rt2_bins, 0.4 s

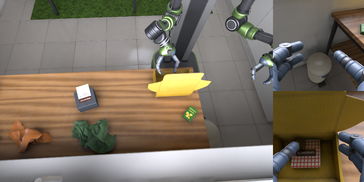R 448 -279 195, 73 3 -68, 5 -100 0, 68, tips 0 -43 146, 12 42 147, -12 42 147. L 522 260 167, 79 -41 -47, -46 -89 0, 52, tips 0 35 145, 12 -34 147, -12 -34 147. Base. Camera 935 -494 1040, -40 3 -92, 6 100 1

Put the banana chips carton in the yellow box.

0 128 128 128 128 128 128 117 128 128 128 128 128 128 128 128 128 154 81 114 138 138 116 114 128 135 128 128 121 128 128 121 128 128 128 128
